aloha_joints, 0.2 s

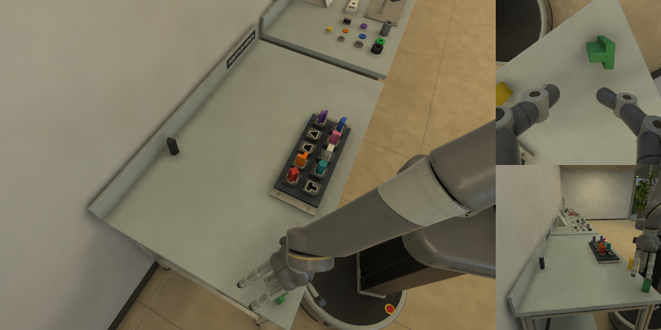R joints -47 31 -14 122 6 33 -25, 430 245 127, 0 -1 -100, 79 61 0, 42, tips 0 -34 176, 30 120 161, 0 32 178, -30 125 157. Torso joints 882. Base. Camera 537 410 927, 7 -52 -85, -98 -19 3
[-0.812, 0.534, -0.252, 2.138, 0.101, 0.580, -0.428, 0.28, 0.000, -0.034, 0.176, 0.030, 0.120, 0.161, 0.000, 0.032, 0.178, -0.030, 0.125, 0.157, 0.882, 0.000, 0.000, 0.000]

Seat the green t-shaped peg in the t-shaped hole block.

[-0.835, 0.566, -0.218, 2.085, 0.082, 0.592, -0.445, 0.28, 0.000, -0.034, 0.176, 0.030, 0.124, 0.157, 0.000, 0.032, 0.178, -0.030, 0.124, 0.157, 0.882, 0.000, 0.000, 0.000]
